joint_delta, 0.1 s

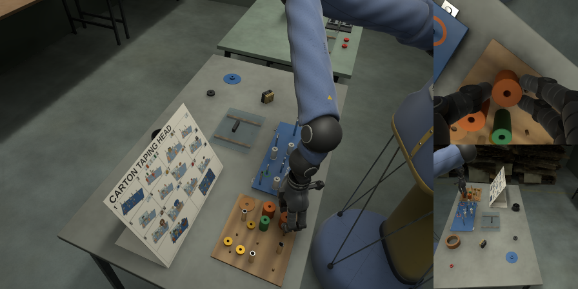R joints 110 -6 -113 104 -61 13 95, 577 249 59, -1 1 -100, -25 97 1, 34, tips 0 -29 176, 15 27 178, -15 27 178. Torso joints 648. Base. Camera 760 756 903, 5 -69 -73, -100 -8 0

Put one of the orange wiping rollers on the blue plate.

R507503507503495507501483t500502500i500498500m500495500 B500500500
